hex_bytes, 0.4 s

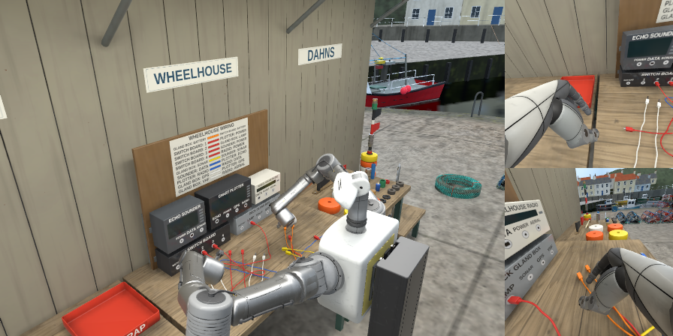R 137 1060 1716, -40 78 49, 77 0 63, 16, tips 15 28 134, 17 74 135, 7 47 80, -11 43 71. L -229 916 1055, 12 90 41, 96 0 -28, 18, tips 15 -27 134, 16 -76 136, 7 -47 80, -11 -43 71. Base. Camera 1168, -1 38 92, 100 3 0

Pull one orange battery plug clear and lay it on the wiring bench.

7A3A8891948880FC3DD8F8008008008008008008008008008008008008007F6806800800800D46800800800800800800800800800800800800800800800
